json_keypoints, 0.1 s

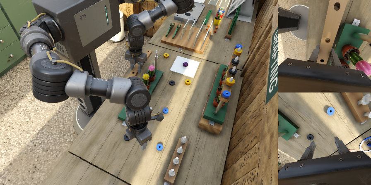R 604 -273 112, -1 0 -100, 95 -32 -1, 64. L 316 80 67, 0 0 -100, 98 20 0, 33. Camera 818 -540 847, -38 49 -78, 79 61 0
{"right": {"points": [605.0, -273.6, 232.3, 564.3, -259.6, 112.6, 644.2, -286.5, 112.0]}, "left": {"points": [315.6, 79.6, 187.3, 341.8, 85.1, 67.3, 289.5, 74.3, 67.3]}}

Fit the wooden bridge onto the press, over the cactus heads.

{"right": {"points": [604.6, -273.8, 232.0, 564.0, -259.7, 112.3, 643.9, -286.6, 111.7]}, "left": {"points": [331.0, 67.7, 235.3, 340.6, 69.9, 115.3, 320.8, 65.8, 115.4]}}
